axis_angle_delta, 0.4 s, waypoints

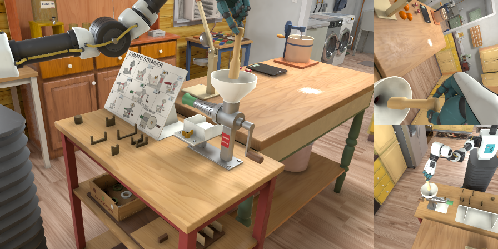R 609 -563 458, 4 -49 -87, 100 7 0, 11, tips 14 29 124, 15 67 125, 6 45 62, -11 43 56, -22 42 51. Base. Camera -293 -1032 620, 73 52 -43, 60 -80 4

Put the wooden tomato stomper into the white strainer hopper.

position: 0.2 0.1 -5.7; rotation: 0.42 -0.37 0.83 0.7; gripper: 0.0; thumb: 0.1 1.6 -0.5; index: 0.2 -1.7 -0.5; middle: 0.0 -0.1 0.1; ring: 0.0 0.0 0.0; little: 0.0 0.0 0.0
base: 0.0 0.0 0.0
